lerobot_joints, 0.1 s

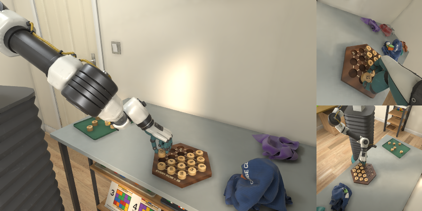R joints -43 61 101 11 -64 118, 216 -591 843, 0 0 -100, 13 -99 0, 16, tips 15 24 124, 15 65 125, 7 45 63, -10 42 56, -22 42 51. Torso joints 448. Base. Camera -492 -715 1359, 90 18 -40, 19 -98 -1
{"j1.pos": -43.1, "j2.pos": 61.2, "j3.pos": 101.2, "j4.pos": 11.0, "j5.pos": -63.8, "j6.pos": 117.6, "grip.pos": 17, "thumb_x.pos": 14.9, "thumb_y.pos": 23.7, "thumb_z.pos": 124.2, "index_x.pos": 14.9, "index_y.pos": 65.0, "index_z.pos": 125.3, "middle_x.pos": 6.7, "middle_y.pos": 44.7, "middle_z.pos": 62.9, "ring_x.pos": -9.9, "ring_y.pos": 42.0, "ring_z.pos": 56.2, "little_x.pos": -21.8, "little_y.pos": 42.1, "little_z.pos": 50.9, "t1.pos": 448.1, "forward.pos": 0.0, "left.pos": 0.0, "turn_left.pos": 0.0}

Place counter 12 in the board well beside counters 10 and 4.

{"j1.pos": -41.7, "j2.pos": 59.4, "j3.pos": 100.1, "j4.pos": 10.6, "j5.pos": -64.7, "j6.pos": 116.5, "grip.pos": 1, "thumb_x.pos": 15.9, "thumb_y.pos": 37.6, "thumb_z.pos": 120.6, "index_x.pos": 16.8, "index_y.pos": 52.6, "index_z.pos": 122.0, "middle_x.pos": 6.7, "middle_y.pos": 44.8, "middle_z.pos": 62.8, "ring_x.pos": -10.4, "ring_y.pos": 41.5, "ring_z.pos": 56.9, "little_x.pos": -21.4, "little_y.pos": 42.1, "little_z.pos": 50.8, "t1.pos": 448.0, "forward.pos": 0.0, "left.pos": 0.0, "turn_left.pos": 0.0}
